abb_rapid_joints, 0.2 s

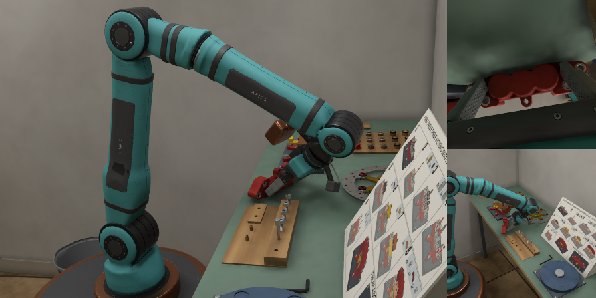R joints 16 7 113 16 102 -161, 530 -73 24, -57 43 -70, -61 -79 0, 110. Camera 550 -1178 505, -15 94 -32, 99 12 -9
MoveAbsJ [15.9,7.5,113.1,15.5,102.5,-161.0], vmax, fine, tool0;
g_MoveTo 110.0;

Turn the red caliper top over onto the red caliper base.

MoveAbsJ [15.9,7.5,113.3,15.6,102.4,-161.0], vmax, fine, tool0;
g_MoveTo 70.0;
